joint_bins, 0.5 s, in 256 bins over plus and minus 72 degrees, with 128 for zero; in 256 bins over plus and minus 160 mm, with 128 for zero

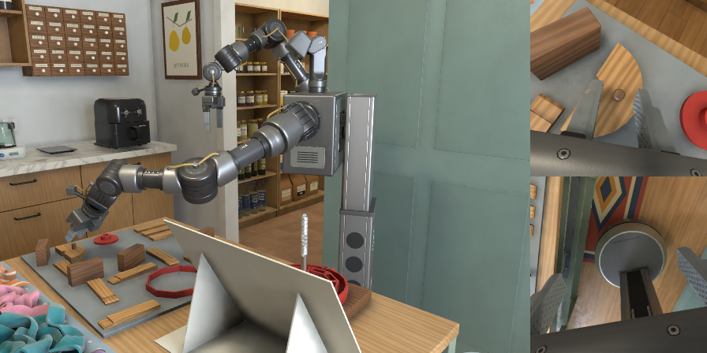R joints 150 -7 -132 99 -30 51 -159, 452 -10 355, 0 0 -100, 0 -100 0, 110. L joints 51 54 -38 61 -52 -13 63, 690 543 75, 66 -11 -74, -16 -99 0, 32. Torso joints 736. Base. Camera -241 1643 563, 27 -94 -22, -96 -28 0

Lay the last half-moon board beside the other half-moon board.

127 129 127 128 128 128 127 255 129 127 127 128 128 126 128 74 128 128 128 128
